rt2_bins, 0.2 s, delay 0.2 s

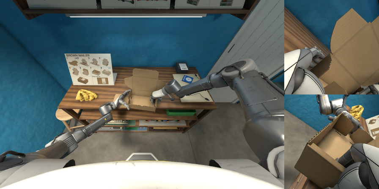R 581 -114 841, 0 0 -100, 8 100 0, 7, tips 17 39 134, 25 61 135, 6 62 135, -11 64 131. L 593 90 871, -8 -100 -4, -100 8 0, 104, tips 6 39 116, 24 -143 112, 6 -142 113, -12 -139 113. Base. Head 0 52. Camera 130 0 1543, 61 0 -79, 0 -100 0

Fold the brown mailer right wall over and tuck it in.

0 128 128 128 128 128 128 255 128 128 128 127 127 128 128 128 128 128 128 128 128 124 128 128 128 127 0 128 125 130 128 125 124 128 129 128 128 128 128 128 128 128 128 128
